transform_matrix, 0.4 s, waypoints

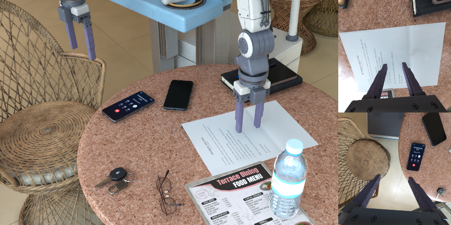R 600 107 175, 0 0 -100, 0 100 0, 80. L 401 539 33, 0 0 -100, -92 39 0, 42. Camera 1101 1035 733, -52 -60 -61, -73 68 -4
right matrix: -1.000 -0.001 0.000 0.600 -0.001 1.000 0.000 0.107 0.000 0.000 -1.000 0.175; gripper: 0.080
left matrix: -0.394 -0.919 0.001 0.401 -0.919 0.394 -0.003 0.539 0.003 -0.002 -1.000 0.033; gripper: 0.042

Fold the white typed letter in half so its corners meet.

left matrix: -0.395 -0.918 0.001 0.400 -0.918 0.395 -0.001 0.539 0.000 -0.002 -1.000 0.012
